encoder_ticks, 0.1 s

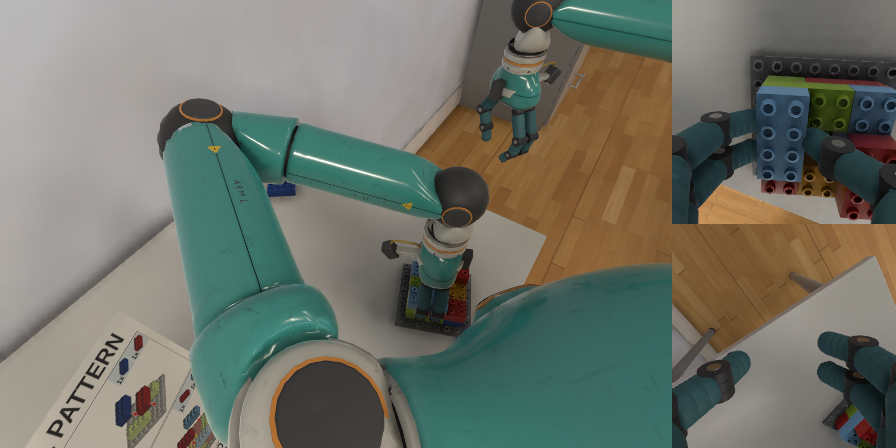R joints 98 58 -63 94 94 -98 -134, 515 -170 161, -7 -1 -100, -98 -21 7, 45, tips 0 -32 145, 12 31 147, -12 31 147. L joints 107 41 -89 131 -96 77 88, 290 35 64, -4 2 -100, 91 -42 -4, 25, tips 0 20 143, 12 -23 145, -12 -23 145. Torso joints 420. Base. Camera 28 216 640, 61 -9 -79, -20 -98 -5
3165,2708,1327,3120,3112,935,525,45,0,-32,145,12,31,147,-12,31,147,3268,2516,1036,3535,953,2925,3049,25,0,20,143,12,-23,145,-12,-23,145,420,0,0,2048

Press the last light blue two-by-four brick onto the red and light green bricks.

3167,2709,1329,3121,3113,933,525,45,0,-32,145,12,30,147,-12,31,147,3266,2515,1034,3533,953,2925,3048,12,0,18,142,12,-21,145,-12,-21,145,420,0,0,2048
